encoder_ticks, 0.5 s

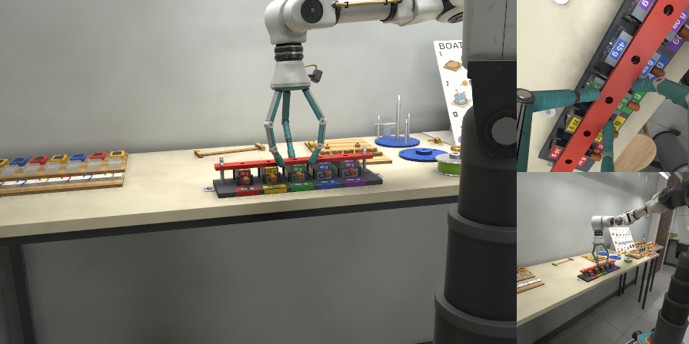R joints 23 70 -41 127 71 -86 -76, 395 -337 53, -6 9 -99, -54 83 11, 48, tips 0 -10 195, 31 27 201, -31 26 201. Torso joints 420. Base. Camera 25 737 342, 37 -89 -27, -92 -38 -3
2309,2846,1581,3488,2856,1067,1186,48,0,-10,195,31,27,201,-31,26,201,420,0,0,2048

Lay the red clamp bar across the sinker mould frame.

2314,2853,1586,3507,2869,1058,1199,67,0,-29,198,41,28,200,-41,29,200,420,0,0,2048
